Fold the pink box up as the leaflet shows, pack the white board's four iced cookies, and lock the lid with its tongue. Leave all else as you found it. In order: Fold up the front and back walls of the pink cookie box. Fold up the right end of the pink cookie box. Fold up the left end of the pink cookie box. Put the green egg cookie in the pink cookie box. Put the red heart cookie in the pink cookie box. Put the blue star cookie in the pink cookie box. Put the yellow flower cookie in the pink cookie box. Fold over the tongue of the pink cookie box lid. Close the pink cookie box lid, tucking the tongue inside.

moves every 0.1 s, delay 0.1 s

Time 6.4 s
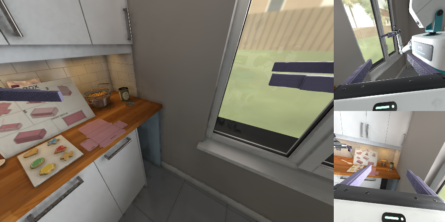C531 R566514320424509565565495576128e620582264 L441526292599508512512503401128e379576236

B500500457
L499500499 B500500468
R499500501 B500500480
hold
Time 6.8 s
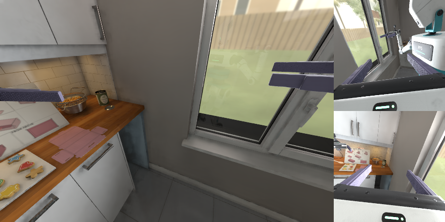C531 R566514320424509565565495576128e618582266 L441526292599508512512503401128e378576233

L499500500 B506500499
R499500500 B517500500
B530500500
B541500500
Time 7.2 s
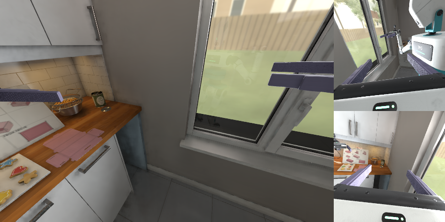C531 R565514320424508565565495576128e618583267 L441526291599508512512503401128e378576233

B550500500
B557500500
B561500500
B563500500
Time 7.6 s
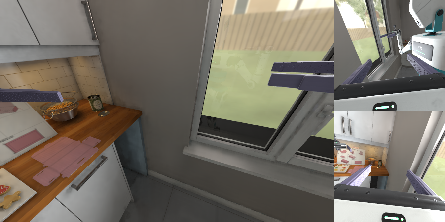C531 R565514320424509565565495576128e618582267 L441526291599508512512503401128e378576233

B563500500
B560500500
B555500500
B547500501
